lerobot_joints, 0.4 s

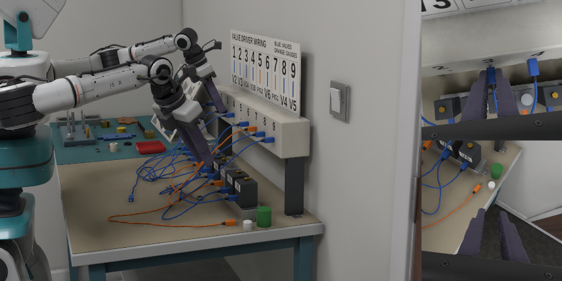R joints 132 77 -121 104 103 -68 -5, 510 -372 221, 44 25 -86, 49 -87 0, 23. L joints 93 31 -75 69 69 -87 42, 675 227 218, 43 4 -90, 9 -100 0, 13. Torso joints 377. Base. Camera 264 -1794 626, 18 95 -24, 98 -19 -2
{"right_j1.pos": 131.6, "right_j2.pos": 77.4, "right_j3.pos": -120.9, "right_j4.pos": 103.5, "right_j5.pos": 103.1, "right_j6.pos": -67.6, "right_j7.pos": -5.2, "right_grip.pos": 18, "left_j1.pos": 92.6, "left_j2.pos": 30.6, "left_j3.pos": -75.2, "left_j4.pos": 69.4, "left_j5.pos": 69.0, "left_j6.pos": -86.7, "left_j7.pos": 41.9, "left_grip.pos": 10, "t1.pos": 377.4, "forward.pos": 0.0, "left.pos": 0.0, "turn_left.pos": 0.0}

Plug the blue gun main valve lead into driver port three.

{"right_j1.pos": 131.3, "right_j2.pos": 77.0, "right_j3.pos": -121.0, "right_j4.pos": 103.1, "right_j5.pos": 103.2, "right_j6.pos": -67.3, "right_j7.pos": -5.3, "right_grip.pos": 18, "left_j1.pos": 92.4, "left_j2.pos": 29.3, "left_j3.pos": -75.3, "left_j4.pos": 66.2, "left_j5.pos": 68.1, "left_j6.pos": -85.1, "left_j7.pos": 40.3, "left_grip.pos": 0, "t1.pos": 377.4, "forward.pos": 0.1, "left.pos": 0.0, "turn_left.pos": 0.0}
